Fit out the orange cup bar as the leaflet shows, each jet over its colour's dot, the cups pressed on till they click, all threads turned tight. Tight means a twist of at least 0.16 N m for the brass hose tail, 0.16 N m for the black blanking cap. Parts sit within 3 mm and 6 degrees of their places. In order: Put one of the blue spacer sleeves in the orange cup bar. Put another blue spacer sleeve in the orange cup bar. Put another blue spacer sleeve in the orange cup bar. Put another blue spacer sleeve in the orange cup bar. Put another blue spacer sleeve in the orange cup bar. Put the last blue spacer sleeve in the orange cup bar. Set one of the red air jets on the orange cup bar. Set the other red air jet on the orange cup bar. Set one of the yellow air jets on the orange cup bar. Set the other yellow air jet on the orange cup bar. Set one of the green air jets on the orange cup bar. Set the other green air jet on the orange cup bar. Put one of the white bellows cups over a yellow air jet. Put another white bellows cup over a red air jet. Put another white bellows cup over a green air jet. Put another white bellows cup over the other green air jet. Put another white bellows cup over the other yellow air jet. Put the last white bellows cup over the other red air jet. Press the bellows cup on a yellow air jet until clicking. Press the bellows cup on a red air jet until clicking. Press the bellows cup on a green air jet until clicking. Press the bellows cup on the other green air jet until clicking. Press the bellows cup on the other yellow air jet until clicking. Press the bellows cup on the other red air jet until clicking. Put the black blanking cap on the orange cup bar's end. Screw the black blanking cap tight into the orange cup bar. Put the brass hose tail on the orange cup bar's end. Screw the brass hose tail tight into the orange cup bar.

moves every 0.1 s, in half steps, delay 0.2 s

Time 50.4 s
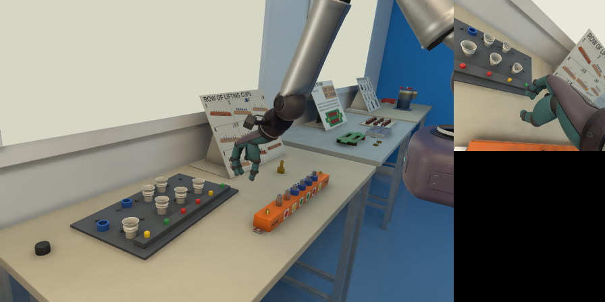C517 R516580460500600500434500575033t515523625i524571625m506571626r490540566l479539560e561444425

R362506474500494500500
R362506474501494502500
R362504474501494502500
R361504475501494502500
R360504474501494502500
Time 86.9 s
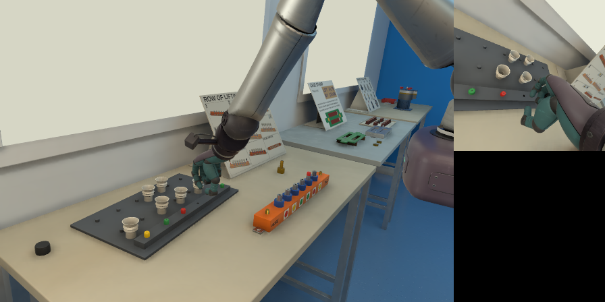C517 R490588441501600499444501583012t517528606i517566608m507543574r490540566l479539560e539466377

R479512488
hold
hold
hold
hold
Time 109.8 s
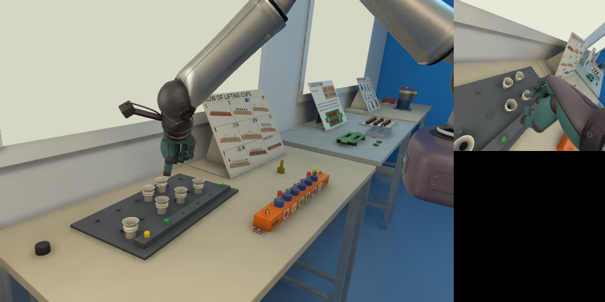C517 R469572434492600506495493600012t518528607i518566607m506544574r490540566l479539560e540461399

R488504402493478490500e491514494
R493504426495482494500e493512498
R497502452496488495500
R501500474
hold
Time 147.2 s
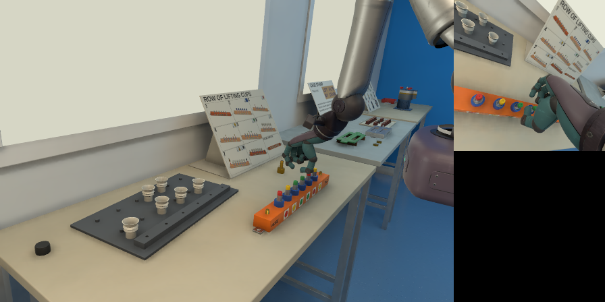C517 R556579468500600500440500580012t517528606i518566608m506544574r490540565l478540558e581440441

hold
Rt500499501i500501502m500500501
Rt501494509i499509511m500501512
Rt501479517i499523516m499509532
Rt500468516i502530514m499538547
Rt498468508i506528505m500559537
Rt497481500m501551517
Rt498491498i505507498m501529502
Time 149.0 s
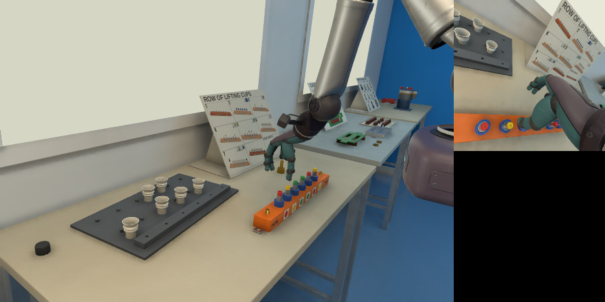C517 R541580469500600500447500585062t515510625i523588626m506586625r490540566l479539559e571442435

R407504508502514499500t500502500i500495500m500495500
R408506506500514500500t500499500i500499500m500499500
R409504507500514500500t500505499i500499499m500497499r500500498l500500499
R409504507500516500500t500499500i500499500m501500500r499500500l500499500
R407504508501516502500t500504500i500497500m500498500r500500499l500500499
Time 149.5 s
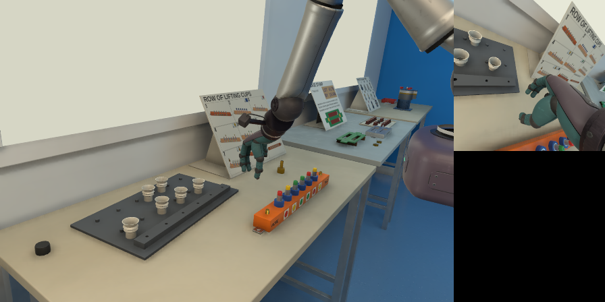C517 R522582471500600500457500590045t515517625i524577626m506577625r490540566l479539559e555447421

R407504508501516502500t500499500i500501500m500501500r500500501l500500501
R405504509501514502500t500505500i500498500m500498500r500501500l501500500
R404502508501514502500t500499500i501500500m500499500r500500501l500500501
R404502508503514500500i500499500m500499500
R411506508503514500500
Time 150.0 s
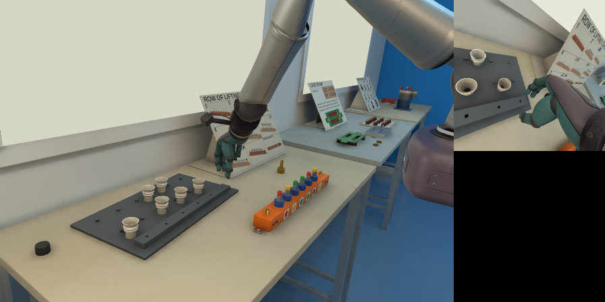C517 R500583473500600499468501595039t515521624i524575625m506575625r490540566l479539559e535472388

R430512506503512500500
R454518504
R478514504500504500500
hold
hold
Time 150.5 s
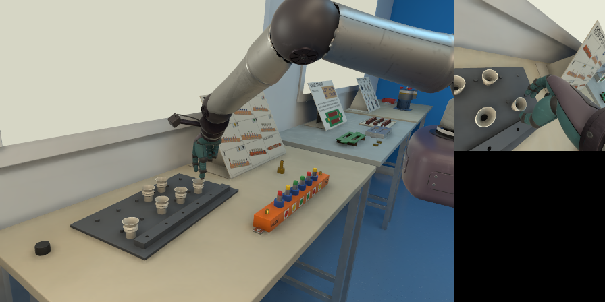C517 R486586474500600500475500597041t515519624i524575625m506575625r490540566l478539560e530490378

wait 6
R504498502
hold
hold
R503512500
R503528500
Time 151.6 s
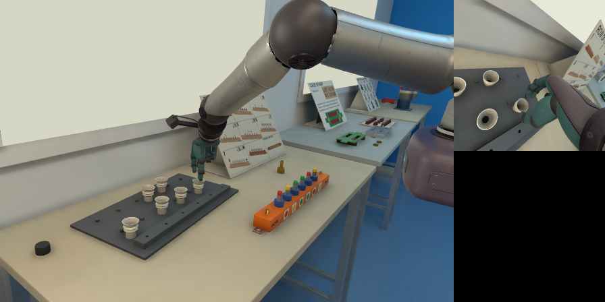C517 R486586474500600500476500597041t515519624i524575625m506575625r490540566l478539560e530492379

R503542500
R504546502
R504534502e497532502
R503520500t500505500i500496500m500496500
R502508499
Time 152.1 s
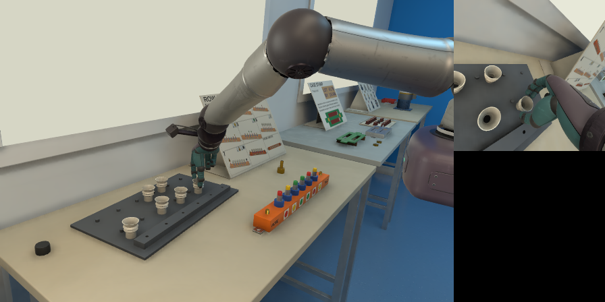C517 R486593475500600500476500597041t515519624i524575625m506575625r490540566l478539560e529496380

Ri500496500m500496500
Rt500504500i500496500m500496500
Rt500504500i500496500m500496500
Rt500504500i500496500m500496500
Rt500504500i500496500m500496500
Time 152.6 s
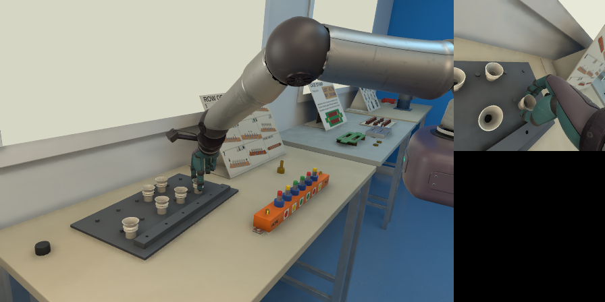C517 R486595474500600500476500597030t515524624i524569625m506569625r490540566l478539560e529499380

Rt500499500i500501500m500496500
Rt500505499i500498500m500499500r500500499
Rt501513496i499495498m500496498r500500497l501500498
Rt501519495i499492498m500494497
R504488502t501520494i499491497m500491496r500500497l501500497
R508470501t501520494i499489497m500490496r500500497l501500497
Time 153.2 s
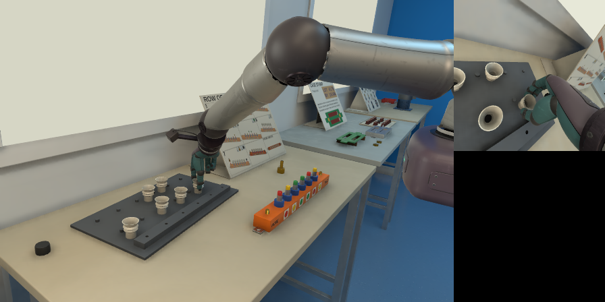C517 R486595474500600500476500597024t516528624i524567625m506567625r490540565l479539559e529499380

R528450507t502520493r500500497
R559438514t502522493i498488497m500489496r500500497l500500498
R594438523r500500497l500500498
R620452529t502523492l500500498
R635466533m499488496r500501497l500501498
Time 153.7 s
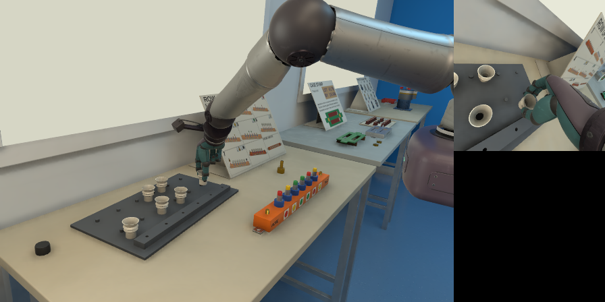C517 R491587476500600500476500597022t515529624i524566625m507566625r490540560l479539555e530491380

R642476535t503524491i498487496m499488495l500501498
R644478534t503525491
R642476532i498486496m500487495r499501499l500501499
R640474532500498500500l500501499
R640474532t503526491r500502499
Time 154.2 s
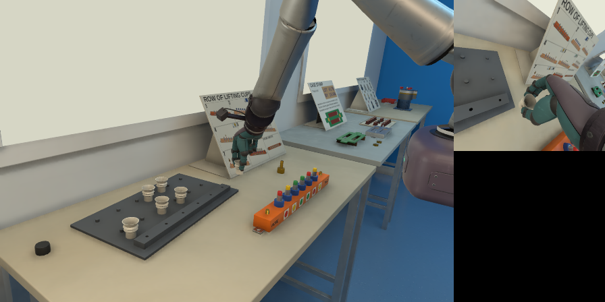C517 R519581483500600500476500597022t516529624i524566625m506566625r490541557l479540552e540461403

R638476533
R638478533t503527489i497485495m499486494
R640478532t503528489
R641480534
R638484533i498484495r499501500
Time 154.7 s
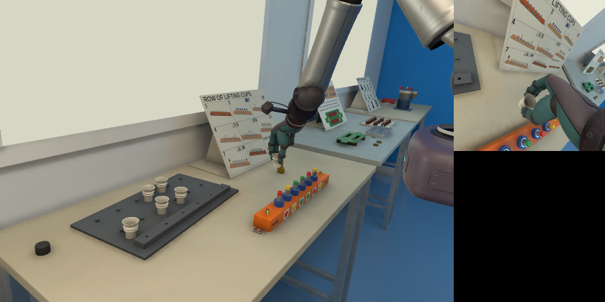C517 R548576490500600500475500597022t516529624i524566625m506566625r490542556l478541551e568443433

R631494531
R608506525
R573520516
R538524507
R516518501
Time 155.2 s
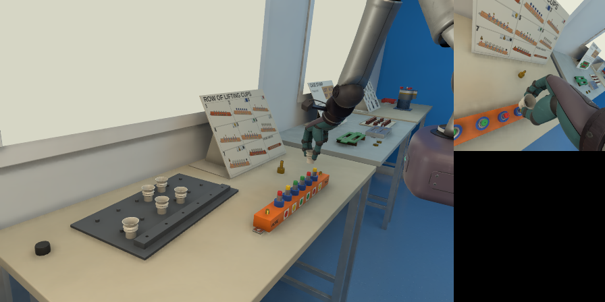C517 R574574497500600500475500597022t516529624i524566625m506566625r490543556l478541551e593439446

hold
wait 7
R500498497
hold
hold
R500500497
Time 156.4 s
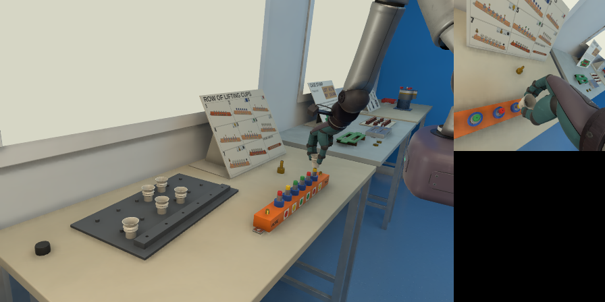C517 R577577497500600500475500597022t516529624i524566625m506566625r490543556l478541551e596441450

R501500494
R500502493500498500500
R501504494
R500506497
R502510499
R502512499t502528490
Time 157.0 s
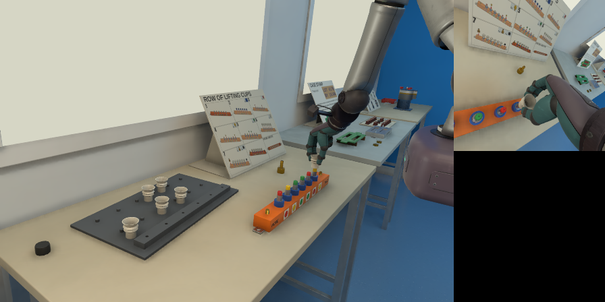C517 R577578496500600500475500597022t516529624i524566625m506566625r490543556l478541551e596441450

R500514497
R500514497
R502512499
R502512499
R503512498
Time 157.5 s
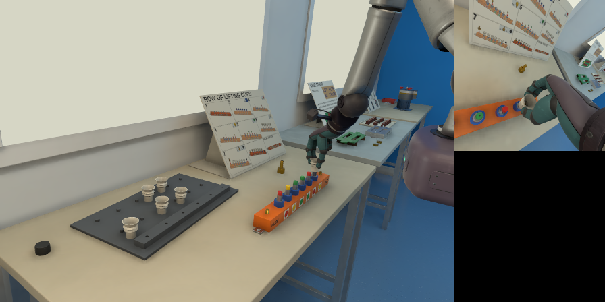C517 R577581496500600500474500597022t515529624i524566625m506566625r490543556l478541551e596443452

R502514499
R502514499
R502514499
R502514496
R502514496
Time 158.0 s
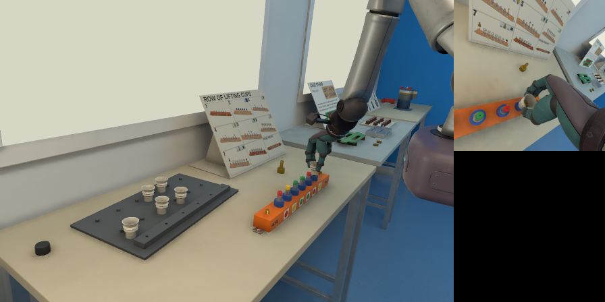C517 R577584497500600500474500597022t515529624i524566625m506566625r490543556l478541551e595446455

R502516496
R504520495
R504520495
Rt503529488i498486495m500487495
hold
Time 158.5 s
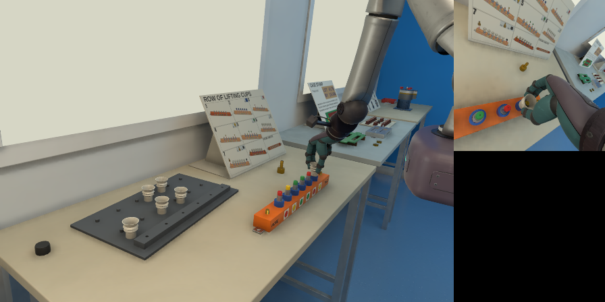C517 R577585497500600501475499597021t515529624i524565625m506565624r490543556l478541551e595447456

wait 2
R502512496t502518495i499492498m500492498
R500508497t500503500i500498500m500498500
R500504497497498500500t500498500i500502500m500502500
R500502497t500497500i500504500m500504500
R500498497t500492500i500508500m500508500r500499501l500499501
R500492497500498500500t500490500i499509501m500510501r500500503l501498503
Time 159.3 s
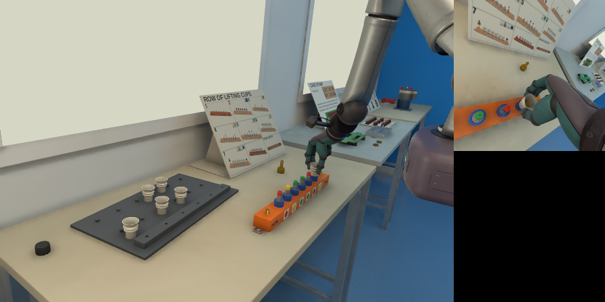C517 R577585497500600500474500597024t515527624i524566625m505566624r490543556l478541551e595448456

R500476497t500493500i499505501m501506501r500498506l501498505
R500458497t500498500r500499503
R499428496r500497504
R490408493500498500500r500499505l500500502
R460412482
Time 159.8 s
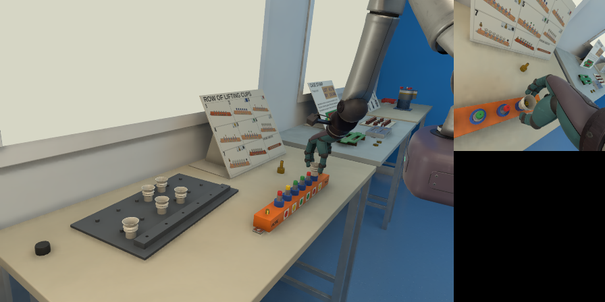C517 R577583497500600500473500596043t515517624i524575626m506576625r490541561l479539556e596445454

R425436468500496500500r500500502l500500502
R395470458r500500501
R381494453500496500500l501500502
R376506452
R376512449500496500500e396520439
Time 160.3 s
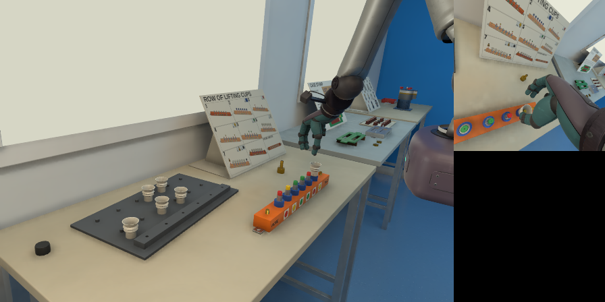C517 R567568492500600500472500596042t515518624i523575626m506576625r490540566l478539558e590434438

R375512447
R375512447501496502500
R373514449500496500500
R376514449500496500500
R376514449
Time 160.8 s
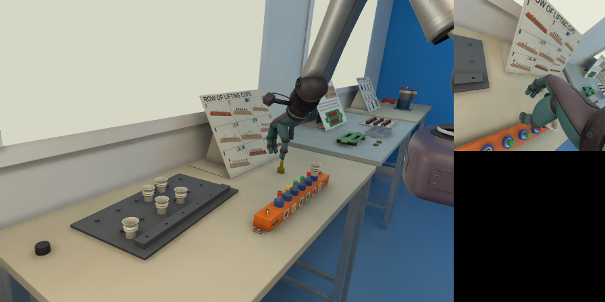C517 R540570482500600500469500595042t515518624i523575626m506576625r490540566l479539560e568438425

R375514450501496502500
R372512450501496502500
R371510448501496502500
R370508447501496502500
R372508447501496502500
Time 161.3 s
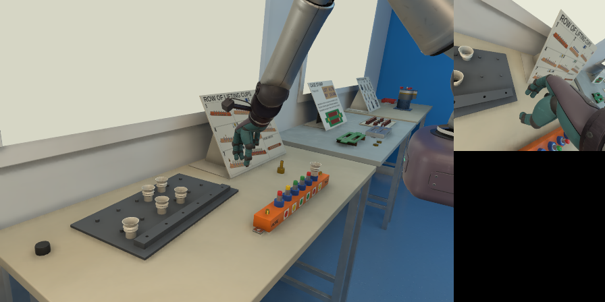C517 R514574472500600499467501595042t515518624i523575626m506575625r490540566l479539560e545453396

R376512449501496502500
R381516453500496500500
R395532458
R414548466500496500500
R446554477
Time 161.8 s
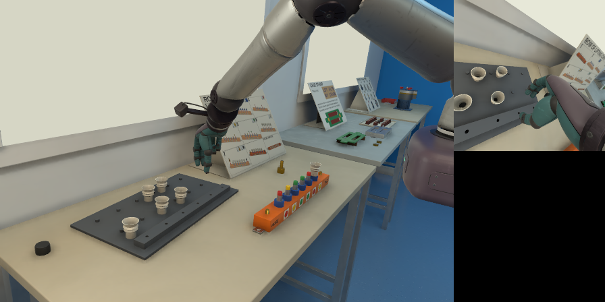C517 R487576461500600500465500594042t515518624i523575626m506575625r490540566l479539560e535480369

R473546490e492558496
R493528498e496534498
Re497520500
R503502500
hold
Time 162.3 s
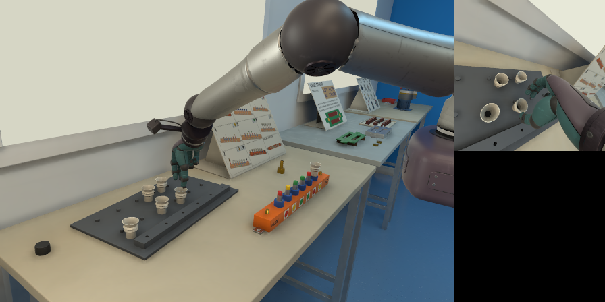C517 R475586456500600500463500593042t515518624i523575626m506575625r490540566l479539560e533494367

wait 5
R504498502
hold
hold
hold
R504512502
R504526502
R504542502
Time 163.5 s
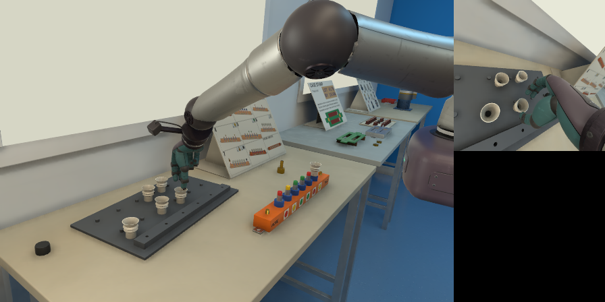C517 R475586457500600500463500593042t515518624i523575626m506575625r490540566l479539560e533494367

R503546500
R503536500
R503520500t500505500i500494499m500496500
R503508500
Ri500495500m500496500
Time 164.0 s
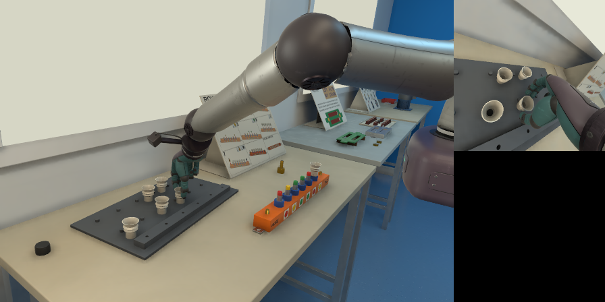C517 R475594457500600500463500593042t515518624i523575626m506575625r490540566l479539560e532499368

Rt500504500i500497500m500496500
Rt500504500i500497500m500496500
Ri500496500m500496500
Rt500504500i500496500m500496500
Rt500499500i500501500m500496500
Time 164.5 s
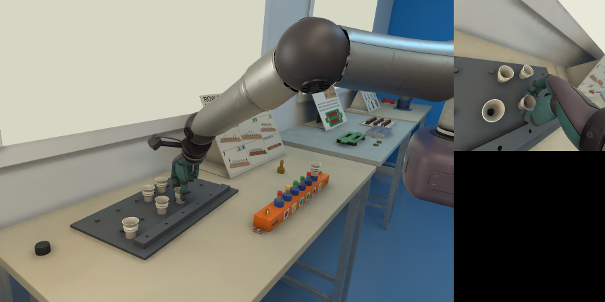C517 R475595457500600500463500593029t515524624i523568625m506569625r490540566l479539560e532500368

Rm500495500
Rt500506499i500497500m500499500
Rt501515497i499493499m500497499r500500497l500500498
R506490501l501500497
R507474502t501513497i499493498m500495498r500500497
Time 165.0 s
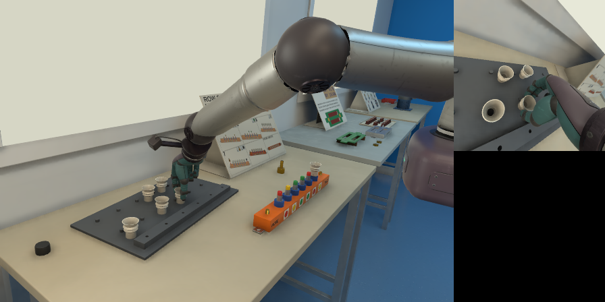C517 R475595457500600500463500593027t515524625i524567625m506565626r490540566l479539560e532500368

R523454508t501515496i499491498m499493497r500500497l501501497
R552438517t502517495i499490497m499492496r500500497
R583440526500498500500t502518495r500500497l500500498
R609450534r500500497l500500498
R623464539l500500498
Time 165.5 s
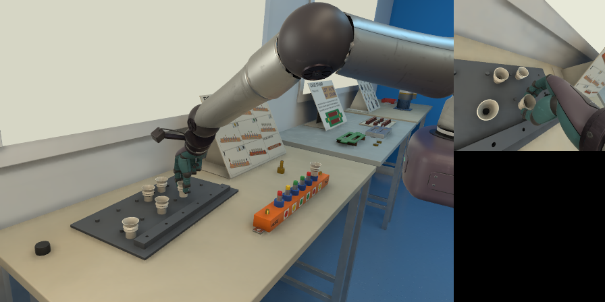C517 R478589458500600500463500593023t515527624i524566626m506565625r490540562l479540555e532493368

R631476541t501519494i498490497r500501497l500501498
R635480543m500492497l500501498
R635480540t502520494i498489497
R633476539r500501499l500501499
R630476539t502520494m500491497
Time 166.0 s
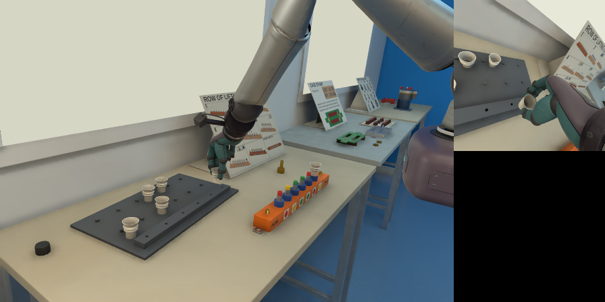C517 R503582466500600500462500593023t515528624i524566625m506565625r490541558l479540552e539463389

R627478539t502521493i499488496r500501499
R628480540r499501499
R630480539t502522493m500490496
R631480541i498488496r500502499
R633480539i497487496
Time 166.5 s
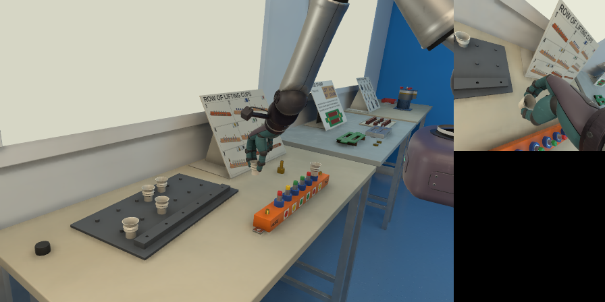C517 R530577474500600500462500593023t515528624i524566625m506565625r490542556l478541551e561444423

R631482541500498500500t502523492
R627488539m500489496
R620498536
R597510528
R566522519
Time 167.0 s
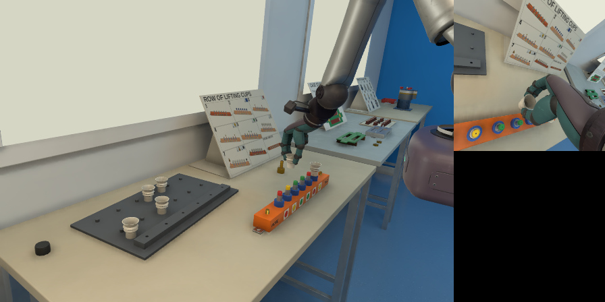C517 R557574483500600500461500592023t515528624i523566625m506565625r490543556l478542551e583437439

R533524508
hold
hold
hold
R502500499
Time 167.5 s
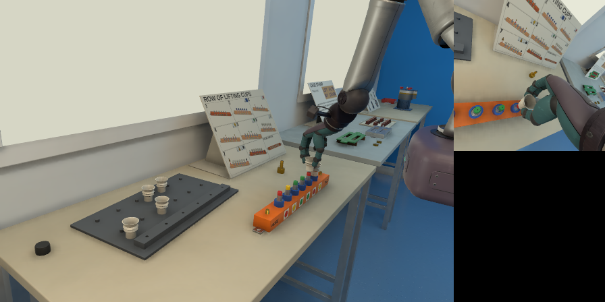C517 R570577487500600500461500592023t515528624i523566625m506565625r490543556l478542551e594440447

hold
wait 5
R501500494
hold
hold
R502498499
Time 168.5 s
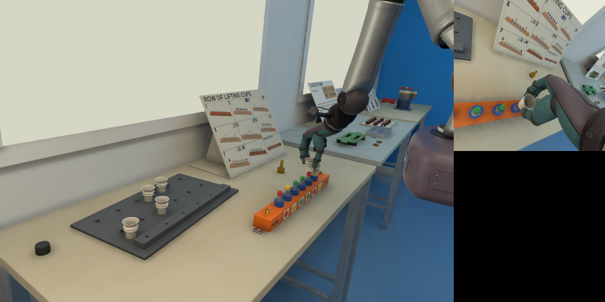C517 R570577487500600500461500592023t515528624i523566625m506565625r490543556l478542551e593440448

Rt501523492
hold
hold
R502502499
R502504499
R502510499
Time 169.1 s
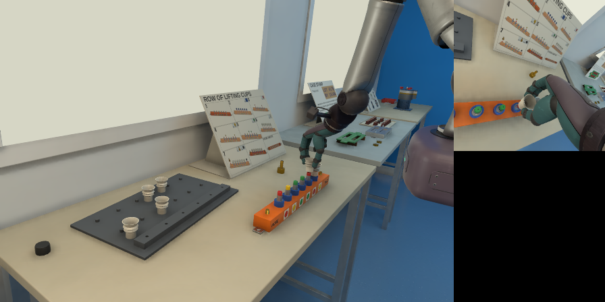C517 R570577487500600500461500592023t514528624i523566625m506565625r490543556l478542551e593440447

R502512499
R502514499
R502512499
R502514499
R502514499
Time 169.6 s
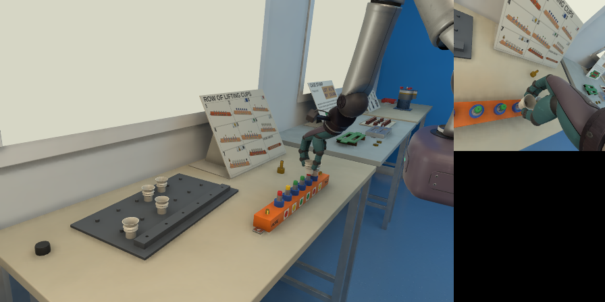C517 R570579487500600500461500592023t514528624i523566625m506565625r490543556l478542551e593442449

R502514499
R502512499
R502514499
R502512499
R502508499
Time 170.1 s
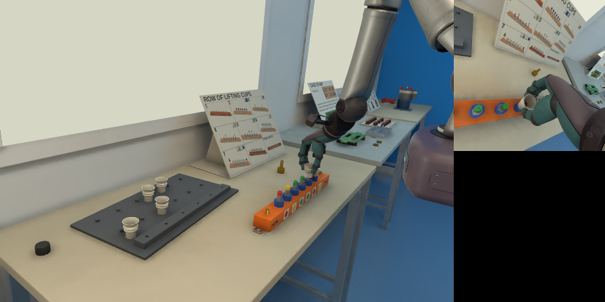C517 R570582487500600500461500592023t514528624i523566625m506565625r490543556l478542551e592444452

hold
hold
Rt501515496i499491498m500493497
Rt500504499i500498499m500498499
R502500499500498500500t500499500i500502500m500501500
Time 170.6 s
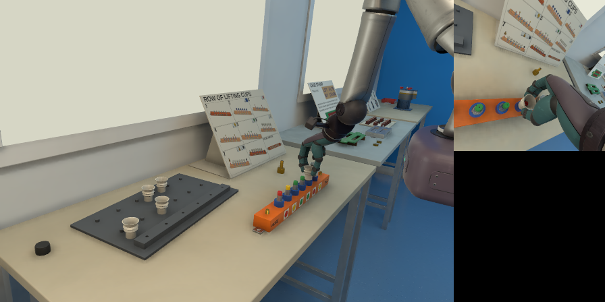C517 R570584487500600500461500592023t514528624i523566625m506565625r490543556l478542551e591446453

Rt500497500i500504500m500504500
R502498499t500494500i500507500m500507500r500499501l500500501
R502494499500498500500t500491500i500508500m500509500r500498504
R502478499t501494500i500505500l501498505
R502460499m500503500r500498506l500499503
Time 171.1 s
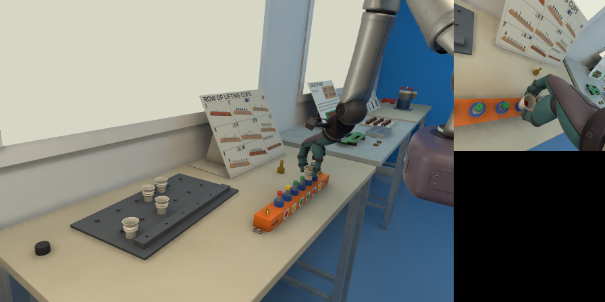C517 R570584487500600500461500592031t514524624i524570625m506569625r490543556l478542551e591446453

R496430498r500500504l501497504
R488410497500498500500r500500504l501498503
R454420491r500500502
R416446487r500500502l500500502
R385480485500498500500r500500502
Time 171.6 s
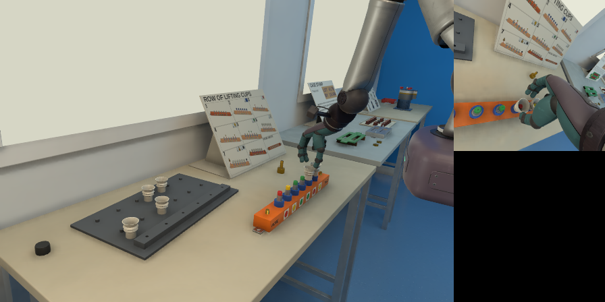C517 R569575487500600500460500592042t515518624i524575625m506576625r490541563l479538557e594438445

R371502483500496500500
R368514482r500499501l500501501
R370520481
R370520481501498502500
R370520481
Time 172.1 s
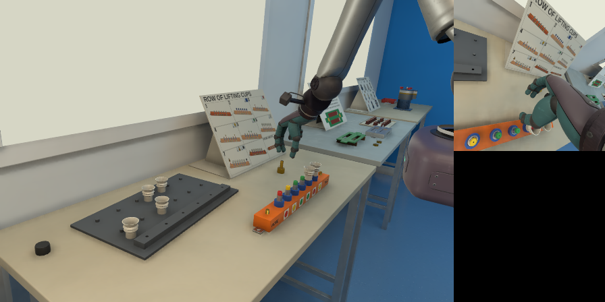C517 R544570484500600500458500591043t515518624i524575625m506576625r490540566l479539559e574438431

R370518481501498502500
R370520481500498500500
R371520483500496500500
R369520484
R369518484
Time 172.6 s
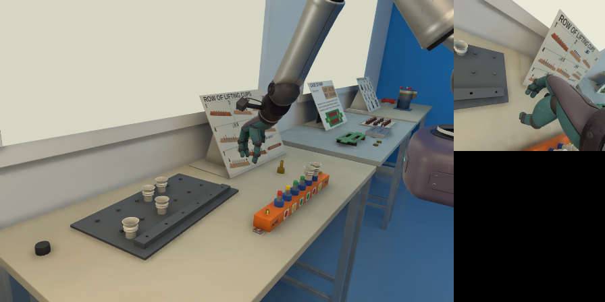C517 R520574481500600500457500590043t515518624i524575625m506576625r490540566l479539559e556446419

R368518482501498502500
R368518482
R370518481501496502500
R371518483
R372520484
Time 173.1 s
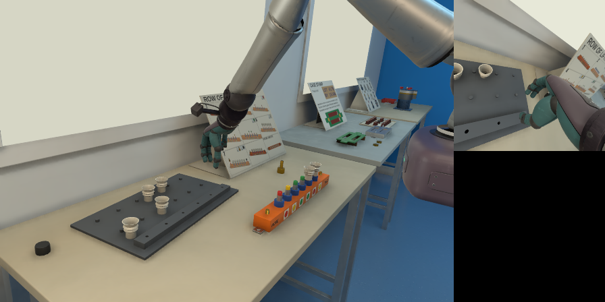C517 R492578477500600500455500589043t515518624i524575625m506576625r490540566l479539559e537466398

R379520484500498500500
R392522485
R422522488501498502500
R454524494
R479516498
